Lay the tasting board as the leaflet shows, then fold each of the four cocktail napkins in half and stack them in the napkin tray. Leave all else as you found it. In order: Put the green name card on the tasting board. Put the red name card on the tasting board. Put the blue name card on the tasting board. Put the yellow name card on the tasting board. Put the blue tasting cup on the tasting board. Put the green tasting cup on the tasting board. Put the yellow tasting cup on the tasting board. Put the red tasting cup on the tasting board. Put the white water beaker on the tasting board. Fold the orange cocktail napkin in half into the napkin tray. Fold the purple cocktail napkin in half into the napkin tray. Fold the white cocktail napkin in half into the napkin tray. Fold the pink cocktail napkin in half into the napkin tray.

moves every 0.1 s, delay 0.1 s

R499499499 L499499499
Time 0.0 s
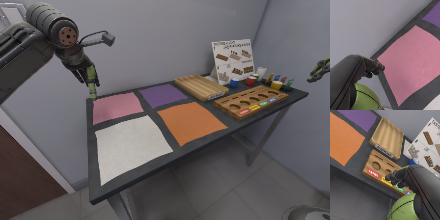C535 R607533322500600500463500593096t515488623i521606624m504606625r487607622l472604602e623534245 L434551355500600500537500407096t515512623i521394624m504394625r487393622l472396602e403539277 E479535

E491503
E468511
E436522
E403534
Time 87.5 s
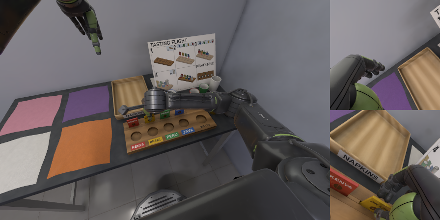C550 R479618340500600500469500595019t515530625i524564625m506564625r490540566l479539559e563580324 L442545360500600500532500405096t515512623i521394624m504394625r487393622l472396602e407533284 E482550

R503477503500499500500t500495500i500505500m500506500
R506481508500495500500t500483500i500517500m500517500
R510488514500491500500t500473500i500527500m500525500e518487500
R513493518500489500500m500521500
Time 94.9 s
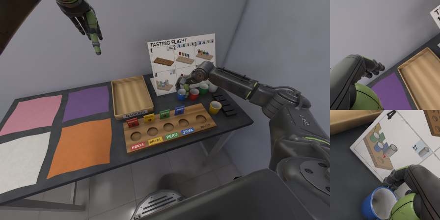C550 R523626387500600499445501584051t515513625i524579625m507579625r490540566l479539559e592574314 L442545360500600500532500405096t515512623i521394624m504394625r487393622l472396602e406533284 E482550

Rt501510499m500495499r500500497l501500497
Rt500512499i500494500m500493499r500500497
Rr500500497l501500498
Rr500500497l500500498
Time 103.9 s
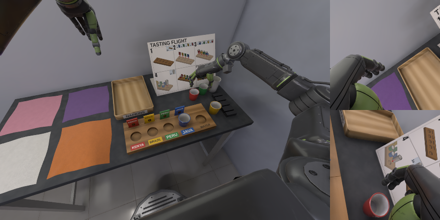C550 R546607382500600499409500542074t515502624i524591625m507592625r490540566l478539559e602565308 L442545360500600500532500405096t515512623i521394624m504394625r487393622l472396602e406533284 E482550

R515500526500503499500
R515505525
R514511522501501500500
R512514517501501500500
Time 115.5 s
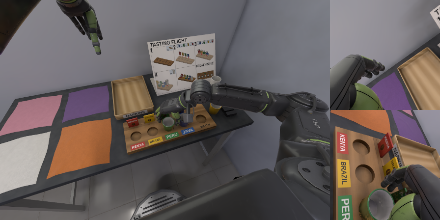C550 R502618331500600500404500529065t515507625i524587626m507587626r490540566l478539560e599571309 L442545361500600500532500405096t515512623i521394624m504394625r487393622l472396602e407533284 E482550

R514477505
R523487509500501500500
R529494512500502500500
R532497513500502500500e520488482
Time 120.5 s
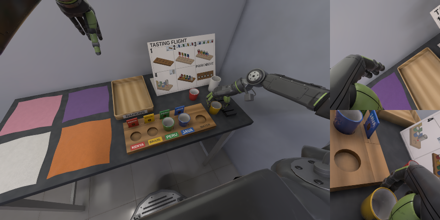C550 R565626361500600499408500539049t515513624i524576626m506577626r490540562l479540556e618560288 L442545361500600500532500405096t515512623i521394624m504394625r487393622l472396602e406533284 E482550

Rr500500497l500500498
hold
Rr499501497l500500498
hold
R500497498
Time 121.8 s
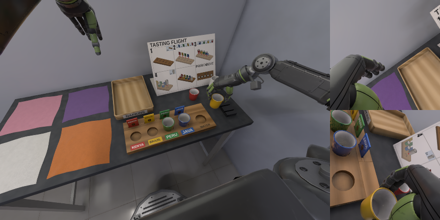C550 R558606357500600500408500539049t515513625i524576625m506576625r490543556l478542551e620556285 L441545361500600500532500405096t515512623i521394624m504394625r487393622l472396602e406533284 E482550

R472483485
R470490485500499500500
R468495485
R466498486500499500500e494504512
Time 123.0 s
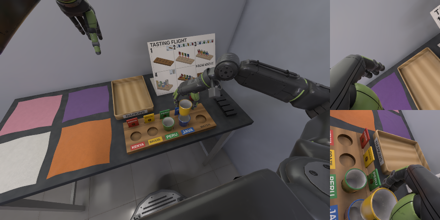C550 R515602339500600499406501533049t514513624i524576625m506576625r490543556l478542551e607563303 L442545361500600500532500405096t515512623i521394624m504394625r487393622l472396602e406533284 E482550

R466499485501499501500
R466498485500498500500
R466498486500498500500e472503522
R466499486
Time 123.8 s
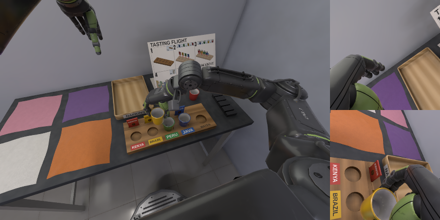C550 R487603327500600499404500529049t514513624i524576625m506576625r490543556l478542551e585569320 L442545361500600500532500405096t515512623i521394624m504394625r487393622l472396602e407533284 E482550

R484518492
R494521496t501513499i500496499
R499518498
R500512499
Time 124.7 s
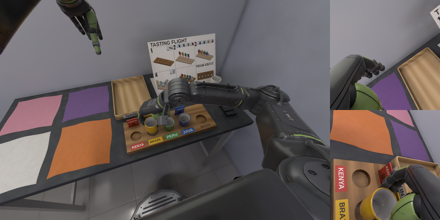C550 R482614325500600499404500529049t515513624i524576625m506576625r490543556l478542551e582575319 L442545361500600500532500405096t515512623i521394624m504394625r487393622l472396602e407533284 E482550

R500502500
R500504500
R500506500
R500506499
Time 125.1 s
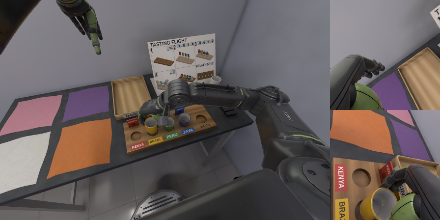C550 R482616325500600499404500529049t515513624i524576625m506576625r490543556l478542551e582576319 L442545361500600500532500405096t515512623i521394624m504394625r487393622l472396602e407533284 E482550

R500506499
R500506499
R500506499
R500506499
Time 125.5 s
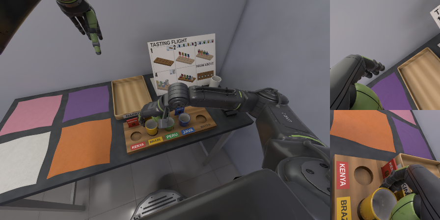C550 R482619325500600499404500529049t515513624i524576625m506576625r490543556l478542551e582577318 L442545361500600500532500405096t515512623i521394624m504394625r487393622l472396602e407533284 E482550

R500506499
R500506499
R500505499
R500503499
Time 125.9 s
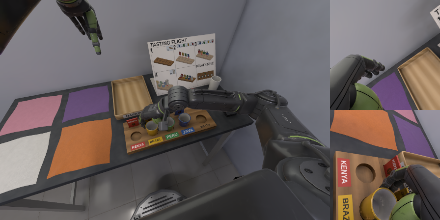C550 R483622325500600499404500529049t515513624i524576625m506576625r490543556l478542551e582579318 L442545361500600500532500405096t515512623i521394624m504394625r487393622l472396602e407533284 E482550

R500501499
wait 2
Rt500506500i499498500m500496499
Rt499500500i500500501m500500501
Rt500498500i500502500m500502500
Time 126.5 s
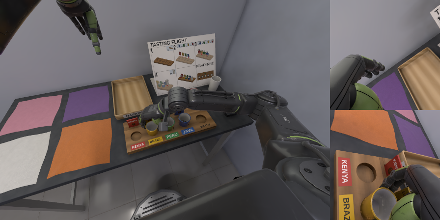C550 R483622326500600499404500529049t515512624i524576625m506576625r490543556l478542551e582579318 L442545361500600500532500405096t515512623i521394624m504394625r487393622l472396602e407533285 E482550

Rt500496500i500504500m500504500
Rt500493500i500510500m500510500r500499502l500499501
Rm500509500r500496504l501497503
R499498498t500498500i500505500m500505500r500499505l501498505
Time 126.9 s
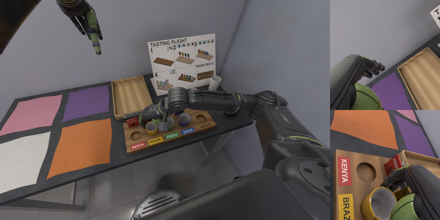C550 R483623326500600499404500529062t515507624i524584626m506584626r490543557l478541551e582579318 L442545361500600500532500405096t515512623i521394624m504394625r487393622l472396602e407533284 E482550

Rt500501500r500499503
Rr500501505l500500502
Rl500500502
hold
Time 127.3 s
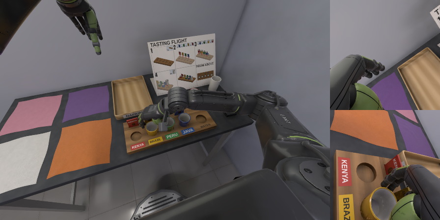C550 R483622325500600499404500529065t515506624i524586626m506586626r490541562l478539556e582579318 L442545361500600500532500405096t515512623i521394624m504394625r487393622l472396602e407533284 E482550

Rr500500502l500500502
hold
Rr500499501l501500502
Rr500499501
hold
Rl500500501
R500494499
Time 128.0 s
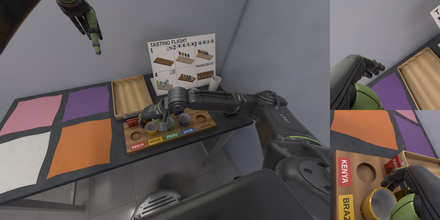C550 R482622325500600499404500529065t515507624i524586626m506586626r490540566l479539559e582579318 L442545361500600500532500405096t515512623i521394624m504394625r487393622l472396602e407533284 E482550

R500486499
R501478500
R502471501
R506473506t500495500i500505500m500505500
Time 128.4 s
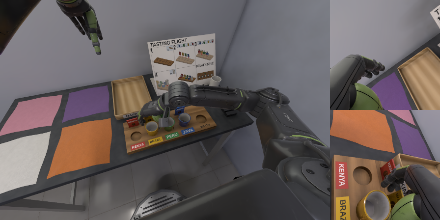C550 R483614326500600500404500529065t515507624i524586626m506586626r490540566l479539560e582575319 L442545361500600500532500405096t515512623i521394624m504394625r487393622l472396602e407533284 E482550

R513482513500501500500e511485499
R519490520t500496500
R523495523500501500500
R525498525500502500500
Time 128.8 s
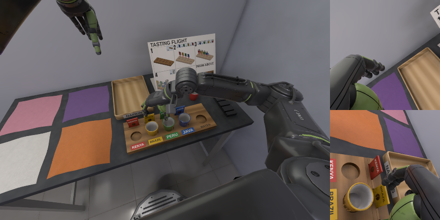C550 R491609334500600500405500530074t515502624i524591626m507591626r490540566l479539560e589570317 L442545361500600500532500405096t515512623i521394624m504394625r487393622l472396602e407533284 E482550

R525499526
R525498526500501499500
R525498525
R524498525500502500500
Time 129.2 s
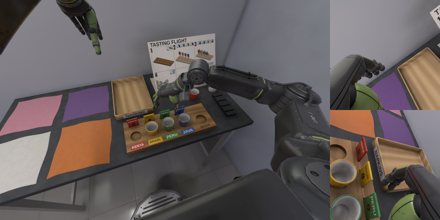C550 R502609346500600499405501532074t515502624i524591626m507591626r490540566l479539560e595568313 L442545361500600500532500405096t515512623i521394624m504394625r487393622l472396602e407533284 E482550

R524498525
R525498526501501500500
R524499525501501500500
R524499525500502499500
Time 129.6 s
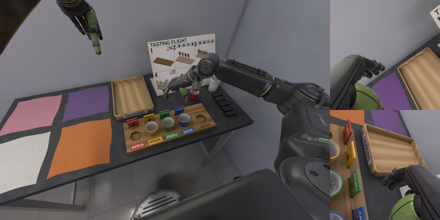C550 R513608358500600500406500534074t515502624i524591626m507591626r490540566l479539560e599567310 L442545361500600500532500405096t515512623i521394624m504394625r487393622l472396602e407533284 E482550

R525498525500502499500
R524498525
R524498525500501500500
R524498524500502500500e498495503
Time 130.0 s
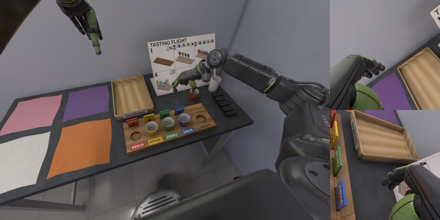C550 R524608370500600499407500536074t515502624i524591626m507591626r490540566l479539560e599567310 L442545361500600500532500405096t515512623i521394624m504394625r487393622l472396602e406533284 E482550

R524498525e497497503
R524501525501502500500e494501505
R521508522e493503505
R518513518
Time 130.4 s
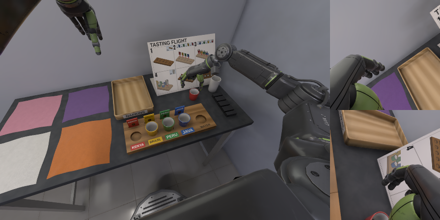C550 R535610382500600500408500539074t515502624i524591626m507591626r490540566l479539560e598566311 L442545360500600500532500405096t515512623i521394624m504394625r487393622l472396602e406533284 E482550

R514516514
R511515510
R507511507
R504506503
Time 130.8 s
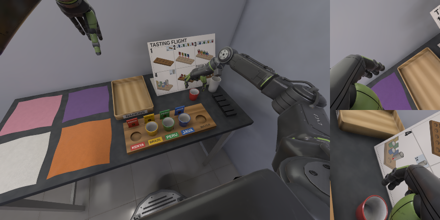C550 R540617387500600500408500539074t515502624i524591626m507591626r490540566l479539560e595569312 L442545360500600500532500405096t515512623i521394624m504394625r487393622l472396602e406533284 E482550

hold
R499499499
hold
hold
R500500499
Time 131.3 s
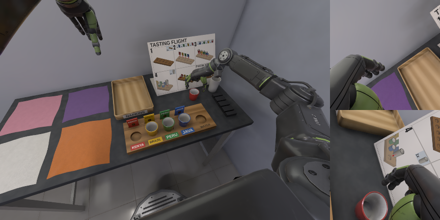C550 R540618388500600500408500539074t515502624i524591626m507591626r490540566l479539560e595569313 L442545360500600500532500405096t515512623i521394624m504394625r487393622l472396602e406533284 E482550

R500503498
R500506498
R500508498
R499509499
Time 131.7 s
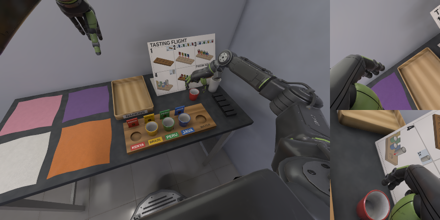C550 R541621388500600500408500539074t515502624i524591626m507591626r490540566l479539560e595570312 L442545360500600500532500405096t515512623i521394624m504394625r487393622l472396602e406533284 E482550

R499509499
R499507498
R500505498
R500504499
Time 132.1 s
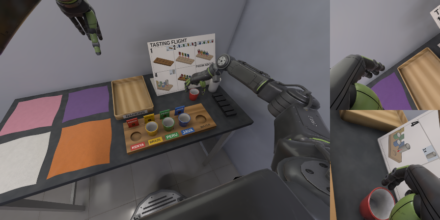C550 R541625388500600500408500539074t515502624i524591626m507591626r490540566l479539560e595572312 L442545360500600500532500405096t515512623i521394624m504394625r487393622l472396602e406533284 E482550

R499502499
hold
hold
R500499498t500506500i500495500m500494500
Rt500512500i500489500m500488500
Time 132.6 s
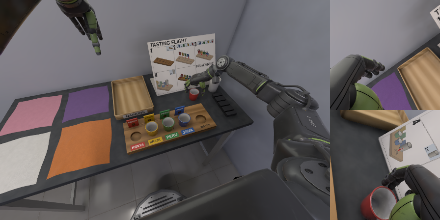C550 R541626388500600500408500539072t515503624i524590626m506590626r490540566l479539560e595572312 L442545360500600500532500405096t515512623i521394624m504394625r487393622l472396602e406533284 E482550

Rt500512500i500489500m500488500
R499498499t500511500i500489500m500488500
Rt500509500i500495500m500494500
Rt500499500i499499500m500499500
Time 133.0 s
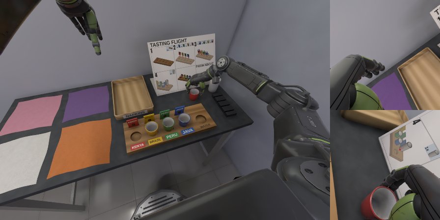C550 R541626388500600500408500539050t515513625i524578626m507578626r490540566l479539560e594572312 L442545360500600500532500405096t515512623i521394624m504394625r487393622l472396602e406533284 E482550

Rt500504500i499499500m500498499r500500499l500500499
Rt501509499i499496499m500496498r500500497l500500497
Rt501512498i500495499m500495498l501500497
Rr500500497
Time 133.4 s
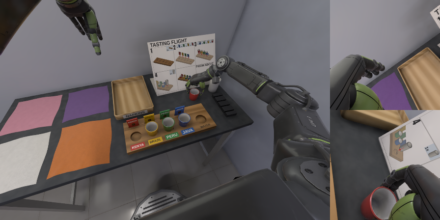C550 R541626388500600500408500539049t515514624i524578625m506578625r490540564l479539557e594572312 L442545360500600500532500405096t515512623i521394624m504394625r487393622l472396602e406533284 E482550

Rt500512499i500493500m500493499r500500497l501501497
hold
Ri499493499r500500497
Ri499494499r500500497l500500498
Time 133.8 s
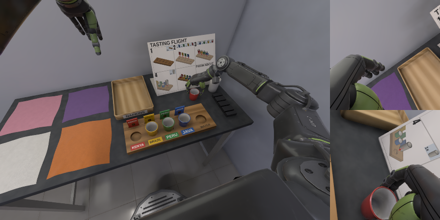C550 R541626388500600500408500539049t515514625i524577626m507577625r491540560l479540555e594572312 L442545360500600500532500405096t515512623i521394624m504394625r487393622l472396602e406533284 E482550

hold
R500497499t501513498r499501497l500500498
R500490498
R499481498
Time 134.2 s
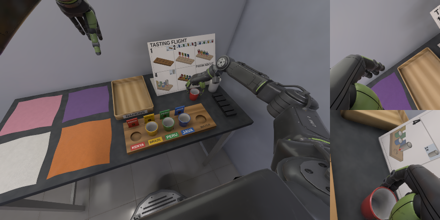C550 R541624387500600500408500539049t515514624i524577625m507577625r490541557l479540552e595572312 L442545360500600500532500405096t515512623i521394624m504394625r487393622l472396602e406533284 E482550

R497472497t501512499r500501499l500501499
R496467496
R491467492
R487469487r500502499l500501499
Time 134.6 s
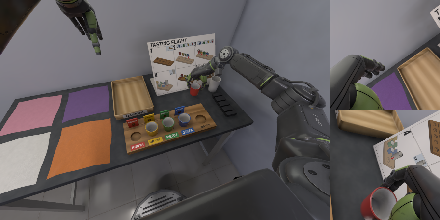C550 R539612386500600500408500539049t515514624i524577625m507577625r490542556l478541551e596567312 L442545360500600500532500405096t515512623i521394624m504394625r487393622l472396602e406533284 E482550

R483472483e504488500
R481475481
R478482479
R475489478500499500500
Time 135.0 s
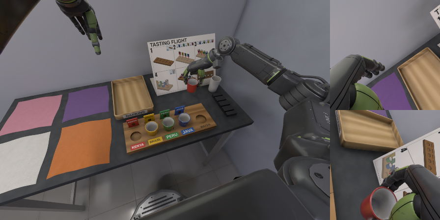C550 R531601378500600500408500539049t515514624i524577625m507577625r490543556l478542550e599563311 L442545360500600500532500405096t515512623i521394624m504394625r487393622l472396602e406533284 E482550

R474494476
R473498475499499500500
R473499475499498500500
R472499475
